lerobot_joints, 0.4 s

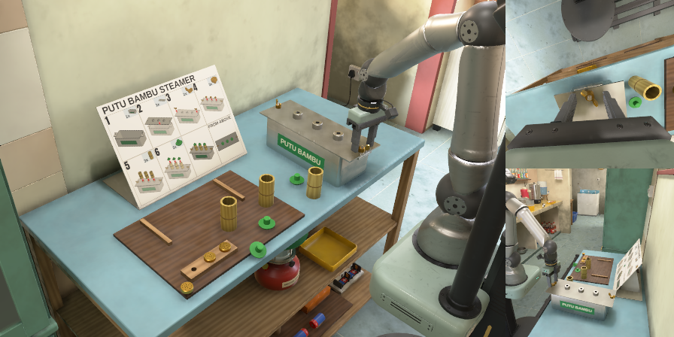R joints -9 3 -26 129 2 48 -7, 375 -100 135, 0 0 -100, 20 98 0, 50. Torso joints 423. Camera -256 1012 896, 57 -59 -57, -71 -70 2
{"j1.pos": -8.5, "j2.pos": 3.0, "j3.pos": -26.0, "j4.pos": 129.2, "j5.pos": 2.0, "j6.pos": 47.9, "j7.pos": -7.0, "grip.pos": 45, "t1.pos": 422.9}

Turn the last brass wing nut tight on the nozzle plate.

{"j1.pos": -10.0, "j2.pos": 2.9, "j3.pos": -27.3, "j4.pos": 129.4, "j5.pos": 1.6, "j6.pos": 47.9, "j7.pos": 41.0, "grip.pos": 24, "t1.pos": 422.9}
